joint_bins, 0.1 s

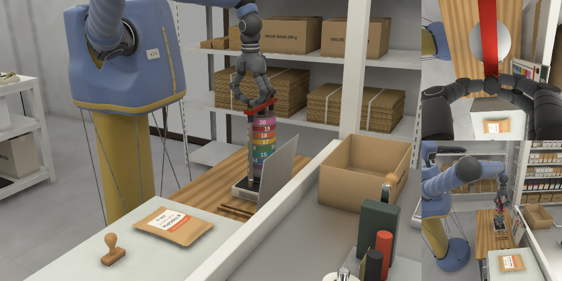R joints 124 38 -117 111 -76 23 167, 717 -209 1135, 0 -1 -100, 99 -13 0, 24, tips 0 -26 158, 15 21 160, -15 21 160. Torso joints 719. Base. Camera 1409 -1474 1556, -53 77 -36, 83 55 -4

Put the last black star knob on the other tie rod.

128 128 128 128 128 128 128 15 128 126 129 128 129 129 128 130 129 128 128 128 128
